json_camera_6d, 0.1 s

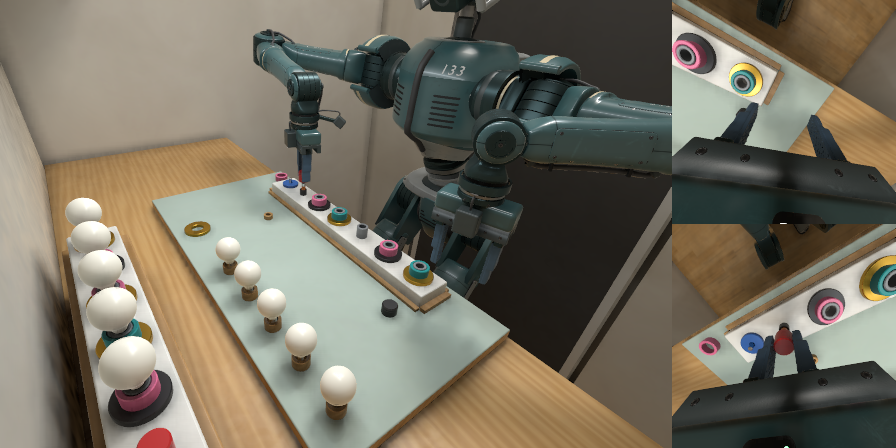R -81 -125 884, -5 85 52, 37 50 -78, 25. L 199 65 564, -5 85 52, 79 35 -50, 70. Base. Camera 1287, 5 -85 -52
{"right": {"position": [-0.081, -0.125, 0.884], "rotation": [0.927, -0.152, 0.344, 0.372, 0.504, -0.780], "gripper": 0.025}, "left": {"position": [0.199, 0.065, 0.564], "rotation": [0.612, -0.385, 0.691, 0.789, 0.352, -0.503], "gripper": 0.070}, "base": [0.000, 0.000, 0.000]}

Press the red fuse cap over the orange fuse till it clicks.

{"right": {"position": [-0.082, -0.122, 0.885], "rotation": [0.926, -0.151, 0.345, 0.372, 0.503, -0.780], "gripper": 0.000}, "left": {"position": [0.199, 0.065, 0.564], "rotation": [0.612, -0.385, 0.691, 0.789, 0.352, -0.503], "gripper": 0.070}, "base": [0.000, 0.000, 0.000]}
